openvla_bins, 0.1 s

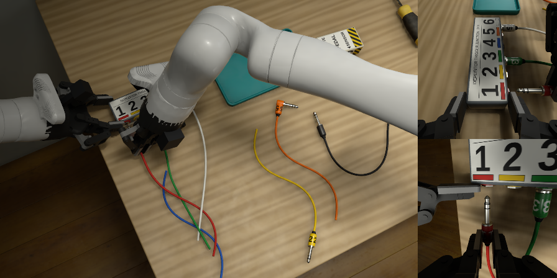R -125 10 876, -41 46 78, 80 -23 56, 11. L -195 -50 897, 66 -11 74, 44 85 -27, 50. Camera 885, 4 -32 -95

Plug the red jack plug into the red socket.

128 128 129 128 128 127 0 128 128 128 128 128 128 118
